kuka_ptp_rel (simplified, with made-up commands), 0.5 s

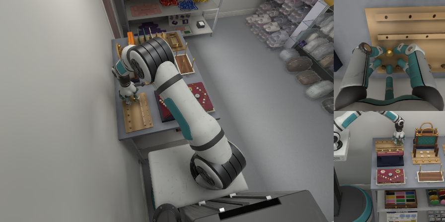R joints -28 53 83 0 43 -99, 600 290 22, 0 0 -100, -61 79 0, 42, tips 0 -29 146, 28 -9 147, 17 23 146, -17 24 146, -28 -9 146. Torso joints 755. Base. Head -12 60. Camera 8 175 824, 49 -10 -87, -21 -98 0

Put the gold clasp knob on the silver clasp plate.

PTP_REL {A1 1.02, A2 -0.70, A3 1.46, A4 0.00, A5 -0.76, A6 -1.02}
GRIP(44.4)
